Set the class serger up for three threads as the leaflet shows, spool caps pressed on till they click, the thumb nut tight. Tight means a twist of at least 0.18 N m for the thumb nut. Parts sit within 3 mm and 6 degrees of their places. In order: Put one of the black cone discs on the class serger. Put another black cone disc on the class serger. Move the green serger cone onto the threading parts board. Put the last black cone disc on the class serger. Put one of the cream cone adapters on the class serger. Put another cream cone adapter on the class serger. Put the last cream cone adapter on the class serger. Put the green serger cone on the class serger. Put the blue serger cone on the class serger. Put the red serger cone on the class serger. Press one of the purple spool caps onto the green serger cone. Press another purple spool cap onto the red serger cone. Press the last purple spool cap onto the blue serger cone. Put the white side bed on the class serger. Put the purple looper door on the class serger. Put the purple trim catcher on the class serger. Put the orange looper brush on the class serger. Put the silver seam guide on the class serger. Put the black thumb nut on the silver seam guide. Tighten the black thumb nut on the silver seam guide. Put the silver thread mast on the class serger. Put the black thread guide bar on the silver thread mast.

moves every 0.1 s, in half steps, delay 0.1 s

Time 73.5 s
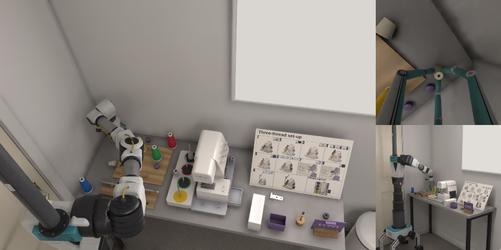C550 R366875542497599512489488599019t500484698i513508699m485508699e412785454

hold
R501474496
R505448491
R520416475500498500500e590484513
R541398456500496500500e628484511
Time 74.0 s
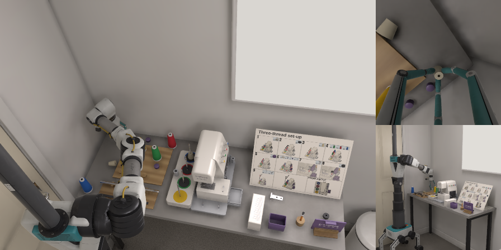C550 R367872542497599512489488599019t500484698i513508699m485508699e415784455

R565394432500494500500i483489493m517493494e656486501
R583400413499492502500e665490487
R596410400497492500500
R603420395497490500500
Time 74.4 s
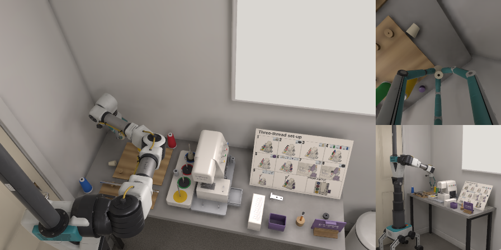C550 R375855534497599513486487598018t500485698i514508699m486507699e439782455

R605430392498490499500
R608436392498490499500
R609442390497492497500t500511497m517494494
R614442391497492497500e632476429
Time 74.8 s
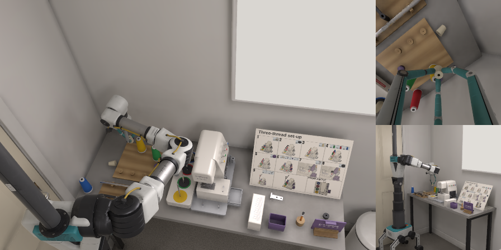C550 R393843517496599513481486597018t500485698i514508699m486507699e465781448

R615446393496490499500e628470421
R617448394497490500500e626464412
R620452394497492500500
R621456395498492499500
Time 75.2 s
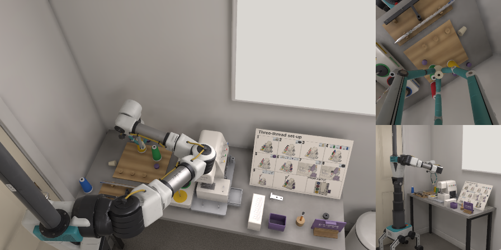C550 R412834500496599513476486596018t500485698i514507699m486508699e487777435

R623460396497494497500
R625464400
R628470403
R628480406
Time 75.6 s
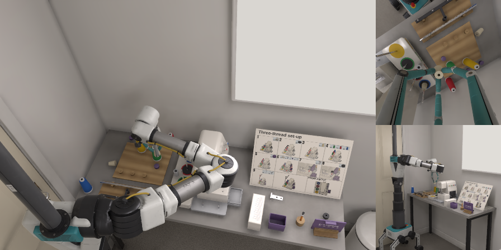C550 R433828483495599513472486595018t500485698i514507699m486508699e505771416

R620496412
R605512425
R573528448
R541536472
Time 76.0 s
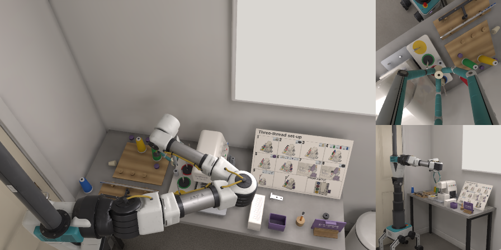C550 R453826468496599512472487595018t500485698i514507699m486508699e518762392

R516528487
hold
hold
hold
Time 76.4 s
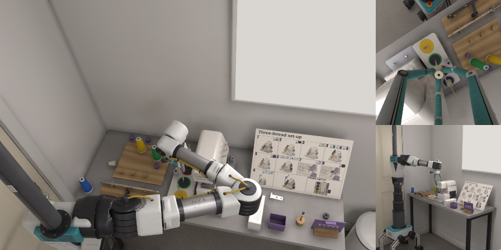C550 R459832465496599512472488595018t500485698i514507699m486508699e520760386

hold
R497498500
R497502503497498497500
R496506505493498497500
R498510506491500495500
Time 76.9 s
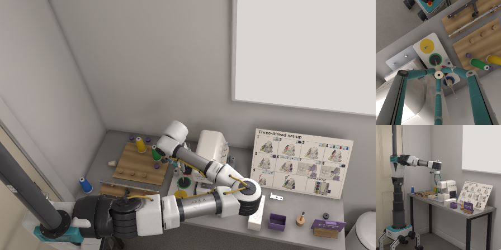C550 R459832465496599511471489595018t500485698i514507699m487508699e520760386

R499512504491500495500i482490493m517495494
R499512502
R498512499
R497496497500500500500
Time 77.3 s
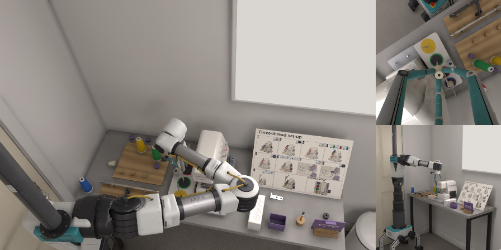C550 R459834466498600506471493595018t500485698i514508699m487509699e518763390

hold
Rt501509498m517493494
hold
hold
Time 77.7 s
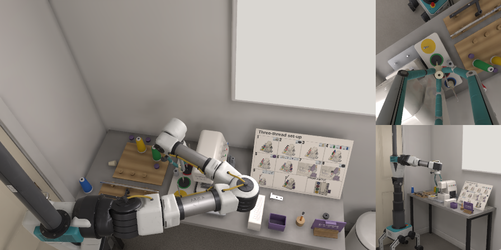C550 R459833465498600506471493596018t500485699i515508699m487509699e518763390

hold
R500494497497500500500t501510497i480491492m516493494
R500492497496500502500
R500492497
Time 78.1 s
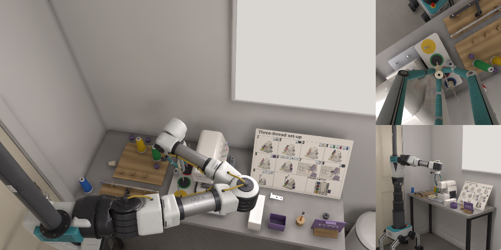C550 R459833465498600506471494596018t500485699i515508699m487509699e518762390

hold
R498496496499500502500
hold
hold
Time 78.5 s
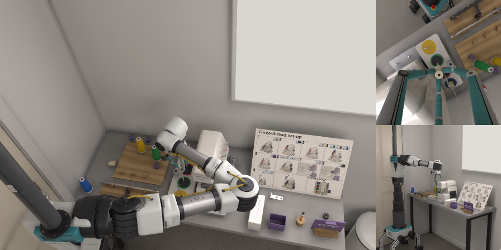C550 R459833465497600504471495596018t500485699i514508699m487509699e518762390

hold
R497500500
R497504500
R497510500500500497500
R498512499
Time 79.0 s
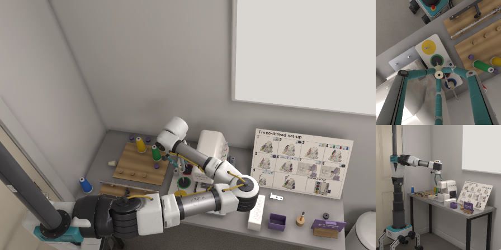C550 R459833465497600504471495596018t500485699i514508699m487509699e518762391

R498510499
hold
Rt501509497i480491492m515493494
hold
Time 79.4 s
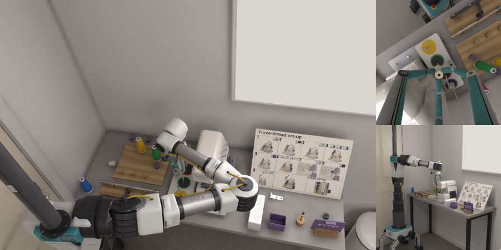C550 R459835465498600504471496596018t500485699i514508699m487509699e518763391

hold
R498522499
R498550499
R498586499
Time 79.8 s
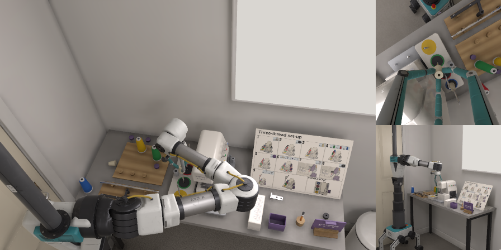C550 R459837465498600504471496596018t500485699i514508699m487508699e518763391

R498606499
R498608499
R498596499
R498572499
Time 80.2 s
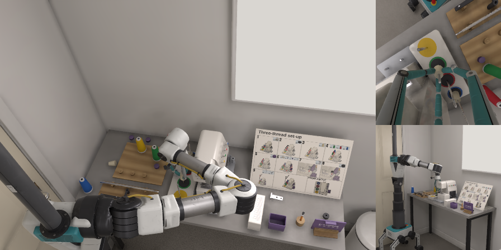C550 R459853465498600503471496596018t500485699i514508699m487508699e517769391

R498552499
R498528499
Rt501509497m514495495
hold
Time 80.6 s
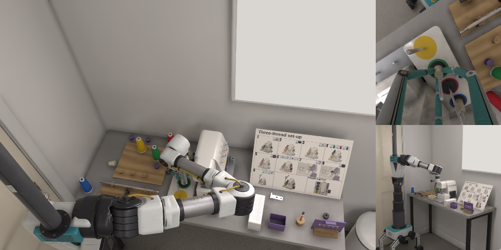C550 R459862465498600504471496596018t500485699i514508699m487508698e516773391

hold
Rt501505499i490495497m507497498
R498498499t500500501i500500501m501500500
Rt500499500i501501500m499500500
Rt500499500i501501500m499501500
Rt500498499i501501499m498501500
Rt500497500i501501500m498502500
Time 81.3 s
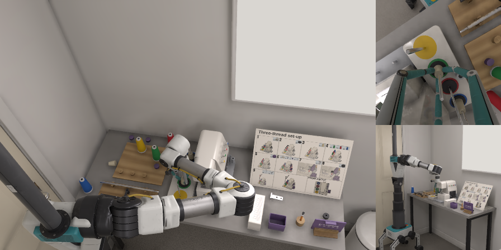C550 R459862465498600504471495596023t500483699i517509700m486509699e516773391

Rt500493500i505504500m494503500
hold
Rm496502501
R497490497t500497501i503502500m496502501
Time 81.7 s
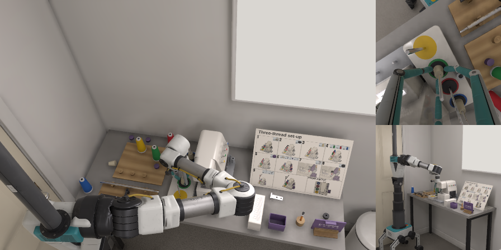C550 R459862465498600504471495596035t500476699i522512700m480512699e516773391

R497472497t500494501i504503500m494503501
R498446499t500495500i504502500m495503500
R498420499
R498408499
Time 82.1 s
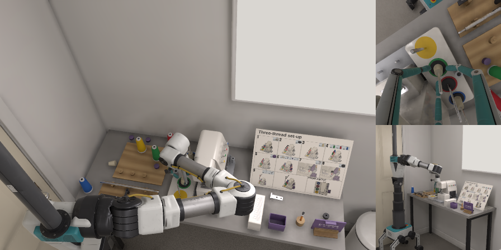C550 R459857465498600504471495596047t500470700i526515700m474515700e516771391

R490418500
R479436504
R453458513497498500500e489504535
R421474524497496500500e474524564
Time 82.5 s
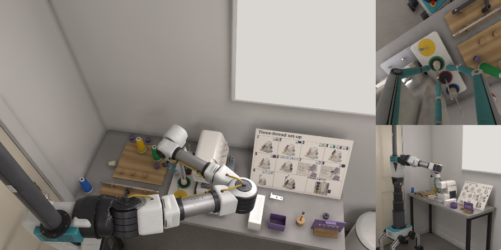C550 R458845466498600504471495596048t500470699i526515700m474515700e517768391

R389484536498494499500e453540596
R365494543498492499500e435552615
R351502547497492497500e419556625
R346512550497492497500e406554625
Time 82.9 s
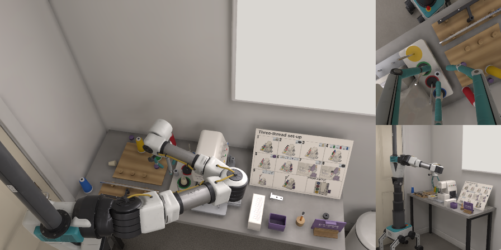C550 R440843472498600503468497595048t500470699i526515700m474515700e510773405

R348520551497490497500
R349528550498490499500
R350534551498488499500
R352538552498490499500
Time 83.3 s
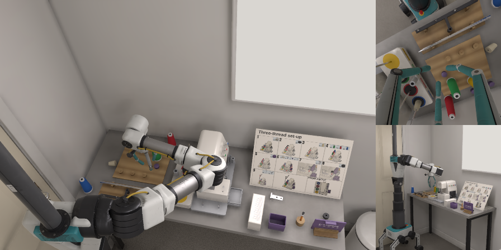C550 R415846480499600500463499593048t500470699i526515700m474515700e493782426

R353540554498488499500
R354540556498490499500
R354538556498490499500
R354536559498490499500e357508562
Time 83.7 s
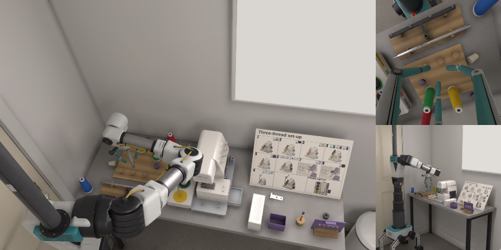C550 R391853490500600498457502590048t500470699i526515700m474515700e471788441

R356536561498490499500e353500554
R361536557500490500500e354496544
R377542550
R403546540503494500500
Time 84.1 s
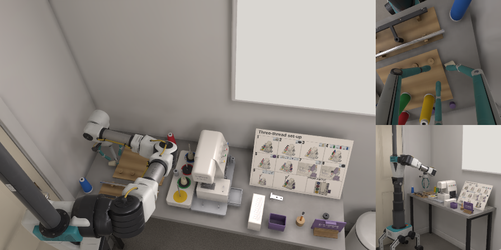C550 R368860500501600496452504588048t500470699i526515700m474515700e446789451

R440550523
R470546512
R490532502
R496514499502500501500
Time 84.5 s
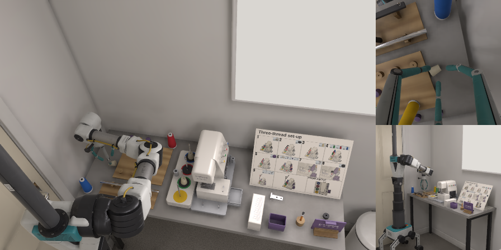C550 R358868504502600496451504587048t500470699i526515700m474515700e431790452

hold
hold
hold
R501508498
R503518497498500499500
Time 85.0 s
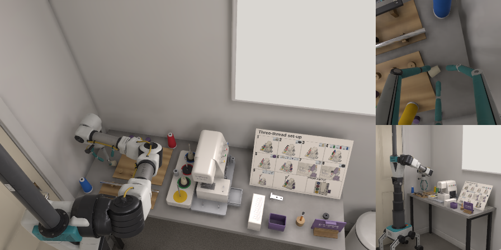C550 R358869504501600497450503587048t500470699i526515700m474515700e431791452

R501528496
R498530496500500497500
R498530496
R500526497
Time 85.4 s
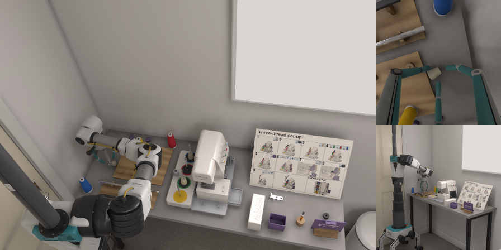C550 R358874504502600496450504587048t500470699i526515700m474515700e430793451

R500518497
hold
hold
hold
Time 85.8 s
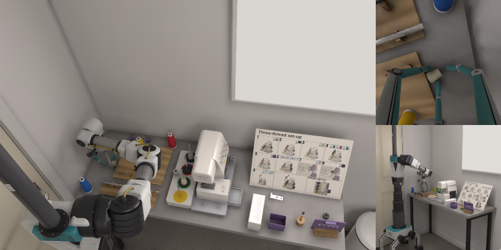C550 R358877503503600496451504587048t500470699i526515700m474515700e429794451

R498498499
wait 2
Rt500504501m505497501
Rt500503502m503498502
Rt500503502m503498502
Rt500504501m504497501
Rt500505500m506497500
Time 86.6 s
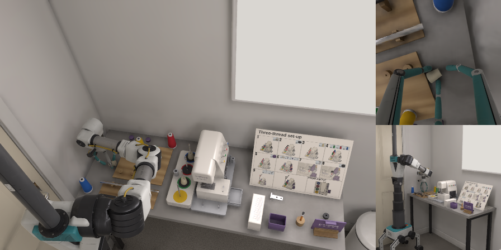C550 R358877504503600496451504587043t500473701i526515700m477513702e429794451

Rt500506500m507496499
Rt500506500m507496499
Rt500506500m506496499
Rt500508499m506496499
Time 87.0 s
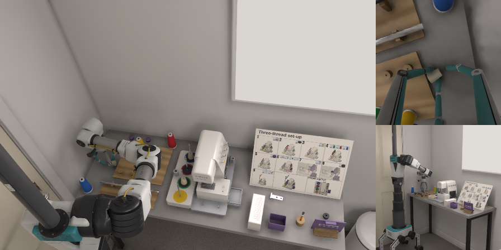C550 R358877504503600496451504587034t500479702i526515700m483510701e429794451

Rt500509498
Rt500510497
Rt500510497
Rt500510497
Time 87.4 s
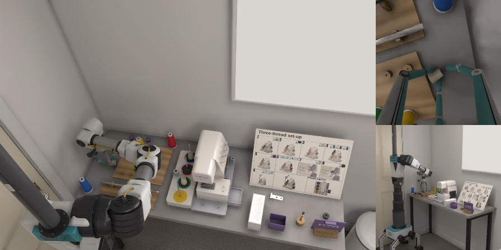C550 R358877504503600496451504587032t500483701i526515700m484513702e429794451

hold
R498486499
R498466499502502501500
R497436497511510506500e538484507
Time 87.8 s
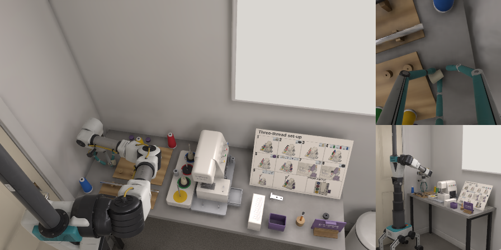C550 R358877504503600496450504587031t500486700i526515700m483514703e429794451

R498408493523526513500
R502392491535540523500
R509390492542548531500
R521402499544552538500
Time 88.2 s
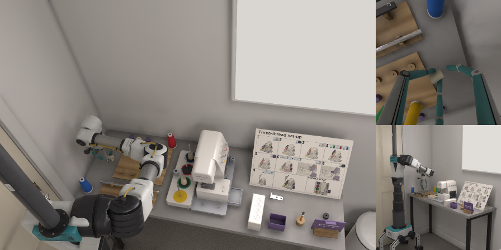C550 R358864504496600507461492592031t500486700i526515700m483514703e439793451

R536416506543552542500
R553436514540552546500
R566458520539550550500
R574486526537548553500
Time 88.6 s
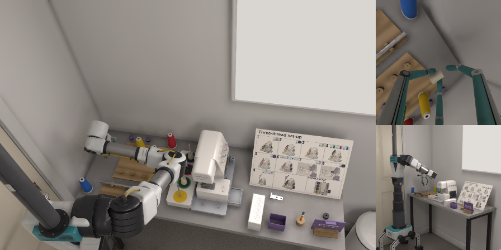C550 R362849507481592535494464593031t500486700i526515700m483514703e457799442

R577516526537546556500
R572546525535542559500e581582352
R563574518535540562500e557592335
R548594511532534562500
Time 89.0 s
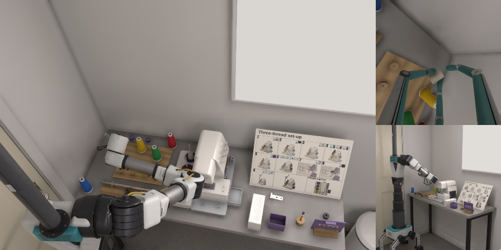C550 R373848513467574559532450581031t500486700i526515700m483514703e473810423

R532606502529528560500
R517604495522520546500
R508590491514512527500
R502566491508506512500
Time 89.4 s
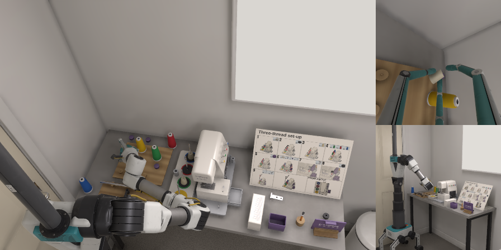C550 R379862516458551575561455565031t500486700i526515700m483514703e473826398

R501536496
hold
hold
hold
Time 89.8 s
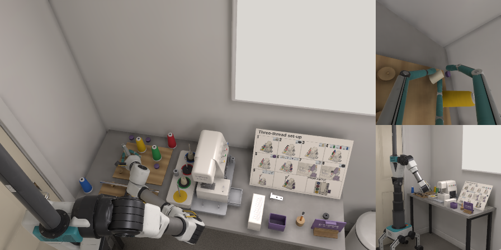C550 R380870515457546578565456562031t500486700i526515700m483514703e468832390

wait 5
R498498499
hold
hold
R498500499
R498506499
R498510499e502500501
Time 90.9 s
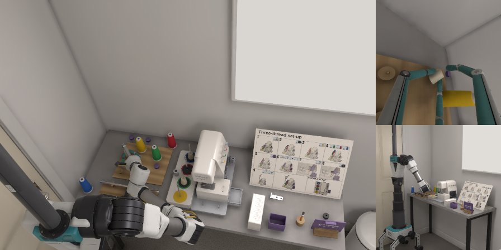C550 R380870516457546578565456562031t500486700i526515700m483514703e468832389

R498512499
R500510497
R501508493
R503508487
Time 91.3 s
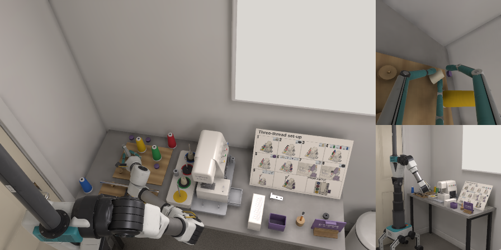C550 R380872515457545578565456562031t500487700i526515700m484515703e468832389

R504508485
R506506487
hold
R501502496
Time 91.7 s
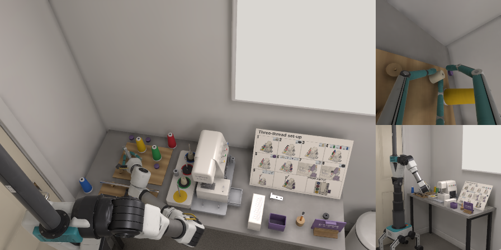C550 R381873513457545578565456562031t500487700i526515700m485516702e468832387

hold
hold
Rt500497499m494503500
Rm495503500
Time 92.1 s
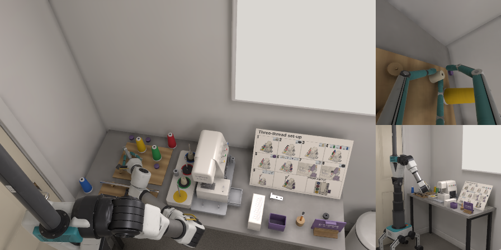C550 R381873513457545578565456562031t500487700i526515700m485517702e468832387

Rt500497499m495503500
R498498499t500496499m495503500
Rt500495500m495499499
Rt500493501m495498499
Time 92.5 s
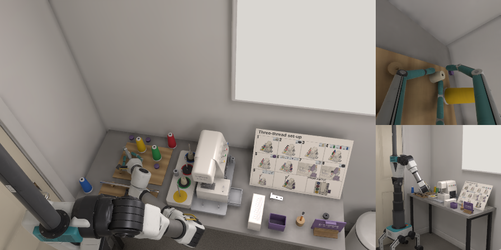C550 R381873513457546578565456562040t500482698i526515700m477520702e468832387

Rt500492501m496497499
Rt500493501m498498499
Rt500494500m499498498
Rt500495500
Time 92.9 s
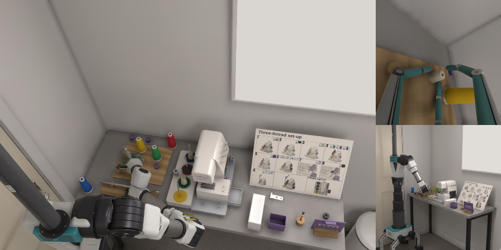C550 R381873513457546578565456562047t500473700i526515700m473517701e468832387

Rt500497500
hold
hold
R498476499t500502500i498499500m502499500
R498450499t500506498i492496498m507496498
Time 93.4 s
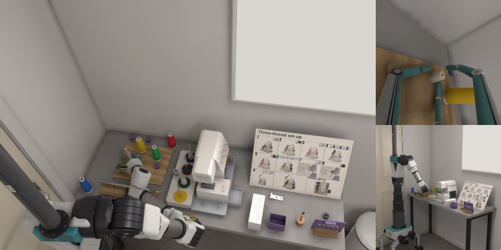C550 R381873513457546578565456562049t500469700i526515700m473516699e468832387

R497424497493502499500t500502500i498499500m502499500
R495406496483504499500t500503499i496498499m503498499e546454561
R487388500464510497500t500499501i503502501m498501501e539438604
R482378509448514494500e514426645
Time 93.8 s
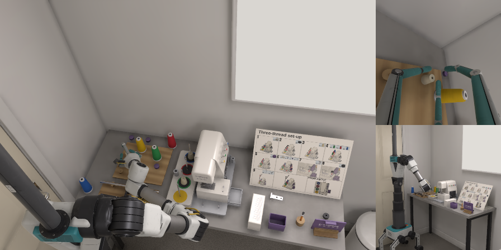C550 R381861513458550576566459563039t500473699i521512699m477513699e473829391

R472384531434518490500m499501501e470420679
R466406552426522486500i501500500e426414693
R464444573425524485500
R471486580426528484500
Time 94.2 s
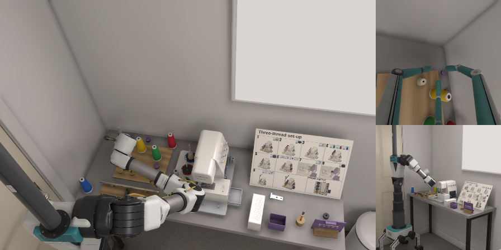C550 R378846519469575558572479566043t500472700i524514700m476514700e470817417

R486530561428528480500
R500560528432530479500
R515572484436530477500
R523570452442530476500
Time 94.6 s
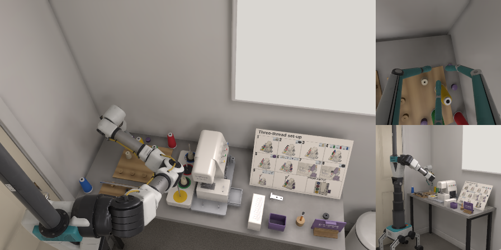C550 R377853526485595527581497558043t500472700i524514699m476514700e450806440

R524556439454526478500
R517544444467520484500
R510524462480512489500
hold
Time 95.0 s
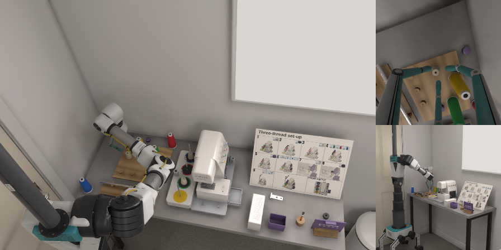C550 R382862516498600502589501546043t500472700i524514699m476514700e440804443

hold
R500500497
hold
hold
R497518497e503500500
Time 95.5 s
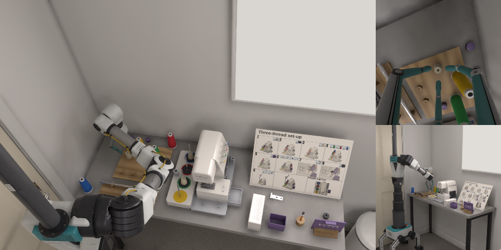C550 R382863514500600500589500545043t500472700i524514699m476514700e439804443

R497536497501498498500
R500550497
R498548499
R498534499
